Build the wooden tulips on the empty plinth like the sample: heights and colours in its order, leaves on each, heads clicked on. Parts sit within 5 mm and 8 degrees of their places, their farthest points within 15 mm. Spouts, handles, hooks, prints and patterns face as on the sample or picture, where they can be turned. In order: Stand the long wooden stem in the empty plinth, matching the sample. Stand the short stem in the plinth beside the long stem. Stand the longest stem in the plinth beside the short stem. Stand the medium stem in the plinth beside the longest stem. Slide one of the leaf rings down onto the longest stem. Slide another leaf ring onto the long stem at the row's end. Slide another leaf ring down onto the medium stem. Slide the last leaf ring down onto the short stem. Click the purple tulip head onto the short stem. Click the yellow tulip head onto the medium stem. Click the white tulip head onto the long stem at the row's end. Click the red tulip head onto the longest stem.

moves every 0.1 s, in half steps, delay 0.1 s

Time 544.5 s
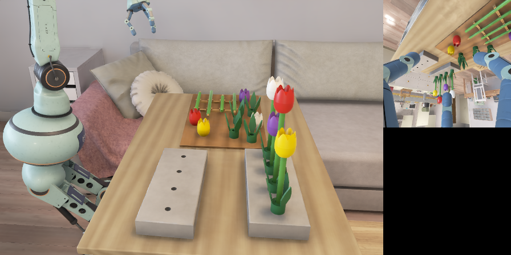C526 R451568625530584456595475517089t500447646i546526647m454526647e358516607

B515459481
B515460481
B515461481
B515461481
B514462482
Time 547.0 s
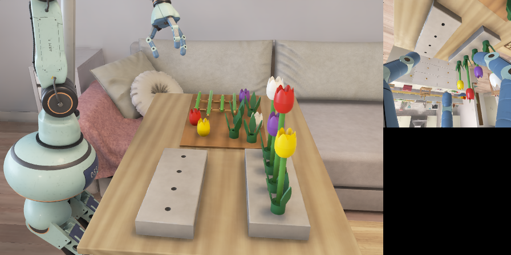C526 R480568538520584450597475495089t500447646i545526647m455526647e387516540

R532512530t500512500
R544524553502500500500t500512500i490494500m510494500
R549534574t500512500i490494500m511494500
R542540587504500500500t500512500i489494500m511494500
R534546593t500512500i489494500m511494500
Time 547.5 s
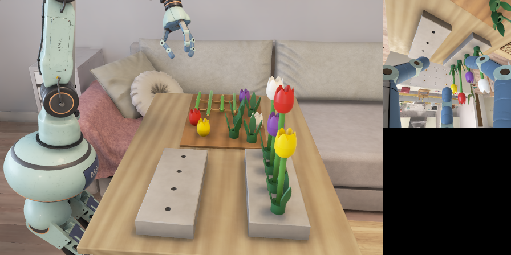C526 R490574552519585451597475495058t500464646i533519647m468518647e398518544

R528550594506500498500t500501500i498499500m502499500
R522550594506500498500t500509497i488493495m512493495
R518554595506500500500t500504500i496498500m504498500
R516554593506500500500t500512497i486492495m514492495
R514554593506500498500t500520491i475486486m525486486
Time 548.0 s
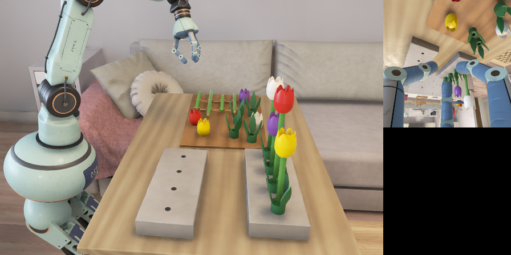C526 R496587578519587455597475493032t500476645i521512645m480512645e413522555

R512556593506500498500t500503499i496497499m504497499
R510558593506500500500t500492504i510505505m490506505
R510560593506500500500i515509508
R510560591506500498500
R510562589506500498500
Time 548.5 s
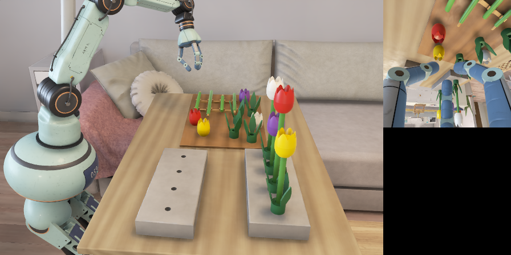C526 R499603603519589458597475492029t500477646i519511646m481511646e424531570

R508566589506500500500t500499500
R508570583506500500500
R509576579506500500500
R507580569506500498500
R508582553
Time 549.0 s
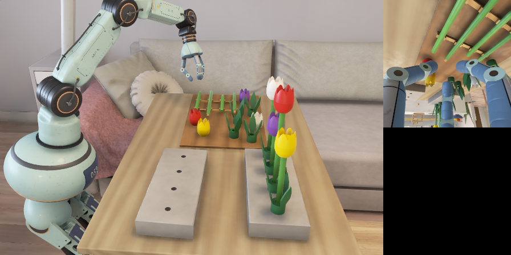C526 R501622626519591462597476490033t500475647i521512646m479513646e432544586

R508578533
R505562514502500500500
R502544504
R500522498
hold
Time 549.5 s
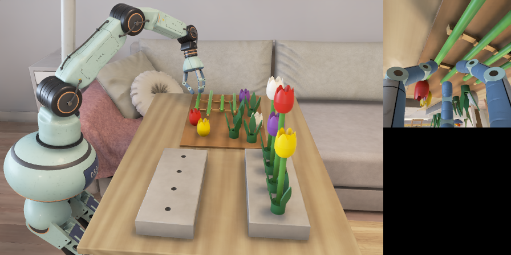C526 R503639633519591464596476489033t500475647i521512646m479513646e437554593

hold
hold
R500518498500498500500
R502536498
R502544496
R502542494
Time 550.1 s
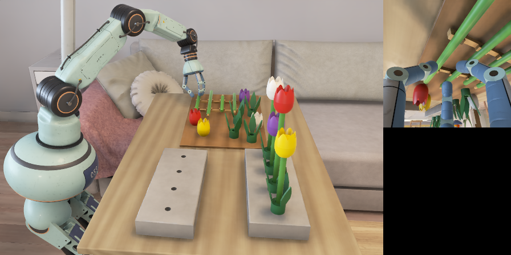C526 R503643632519591464597476490033t500475647i521512646m479513646e438555594

R502536494
R502526496
hold
R500504500
hold
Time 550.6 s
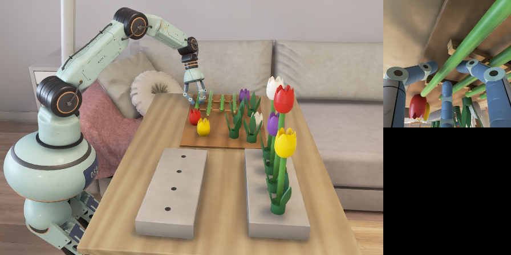C526 R503651631519591464597476490033t500475647i521512646m479513646e439557594

Rt500505500i496498500m504498500
hold
Rt500505500i496498500m504498500
Rt500505500i496498500m504497500
Rt500505500i496498500m504497500
Rt500503500i496498500m504497500
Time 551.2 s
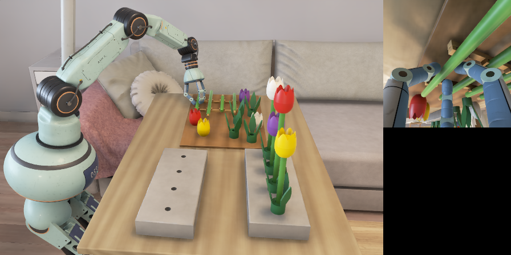C526 R503651631519591464597476490022t500481647i517510647m483510647e439557595

Rt500499500i500499500m504498500
R500500500t500503499i498498499m502499499
Rt500506498i496497498m503498498
hold
R500496500i496497498
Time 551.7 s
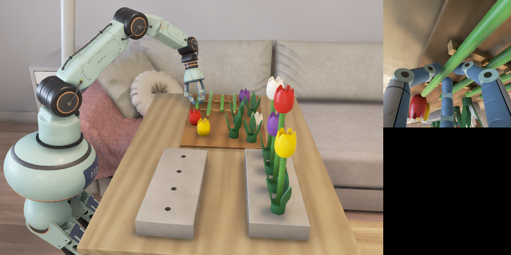C526 R503651631519591464597476490018t500482647i515509647m486508646e439557595

R500486500
R500458498i497496498m501498499
R500424496
R500410494
R499420490
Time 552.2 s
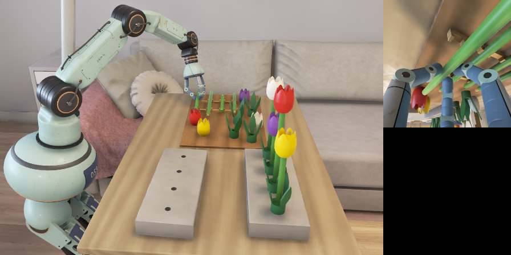C526 R503642631519591464597476490017t500483647i514509646m487508646e437554593

R499448492
R500476496
hold
hold
R498482494i499496499m500497500
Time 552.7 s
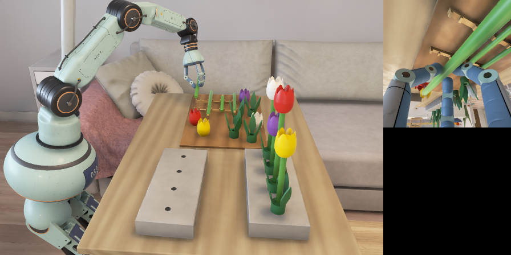C526 R503630629519591464597476490017t500483647i514509646m487508646e435549590

R497460484498496502500
R495446458496490504500
R493444433492484505500
R488450415487474511500
R486458405483464515500
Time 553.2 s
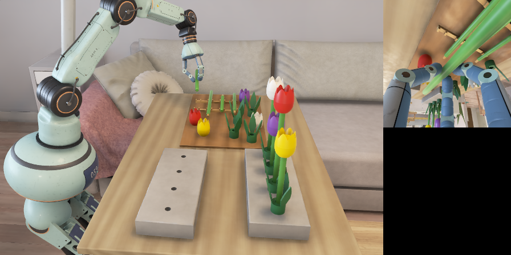C526 R502619618520590462598479501017t500483647i514509646m487508646e432542583

R487464401479456521500
R487470401476450524500
R487474399474448528500
R487476397472448530500
R485478397472446532500
